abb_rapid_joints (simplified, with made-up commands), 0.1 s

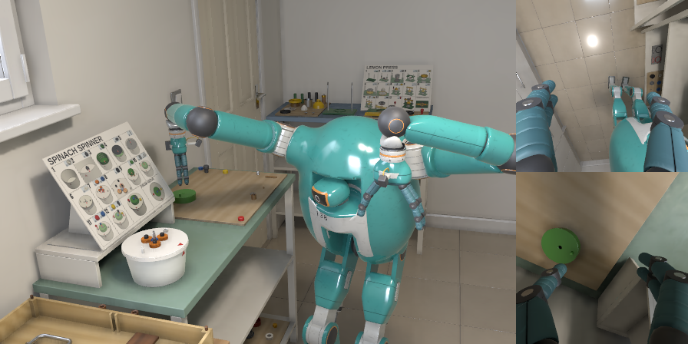R joints 127 41 97 115 69 82 7, 186 -589 147, -1 -1 -100, 70 71 -1, 104, tips 0 -61 146, 12 60 147, -12 60 147. L joints 109 87 -56 117 -64 105 -28, 390 260 234, 0 0 -100, 0 -100 0, 126, tips 0 75 145, 12 -74 147, -12 -74 147. Torso joints 432. Base. Camera 1535 647 775, -78 -52 -33, -54 84 -5
T_ROB_R: MoveAbsJ [127.1,41.5,96.5,114.7,69.5,82.3,6.6], v10, fine, tool0;
T_ROB_R: g_MoveTo 103.8;
T_ROB_R: Set_thumb [0.0,-61.1,145.7];
T_ROB_R: Set_index [11.5,59.8,146.7];
T_ROB_R: Set_middle [-11.5,59.9,146.6];
T_ROB_L: MoveAbsJ [109.3,86.6,-56.5,117.3,-63.9,105.5,-28.2], v10, fine, tool0;
T_ROB_L: g_MoveTo 126.1;
T_ROB_L: Set_thumb [0.0,75.1,145.5];
T_ROB_L: Set_index [11.5,-74.0,146.6];
T_ROB_L: Set_middle [-11.5,-74.0,146.6];
Set_torso [432.0];
Set_base [0.0,0.0,0.0];

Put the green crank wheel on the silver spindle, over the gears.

T_ROB_R: MoveAbsJ [125.0,50.0,99.7,111.3,71.7,79.0,0.6], v400, fine, tool0;
T_ROB_R: g_MoveTo 104.2;
T_ROB_R: Set_thumb [0.0,-60.7,146.0];
T_ROB_R: Set_index [11.5,59.3,146.8];
T_ROB_R: Set_middle [-11.5,59.5,146.6];
T_ROB_L: MoveAbsJ [109.3,86.5,-56.5,117.4,-63.9,105.5,-28.2], v10, fine, tool0;
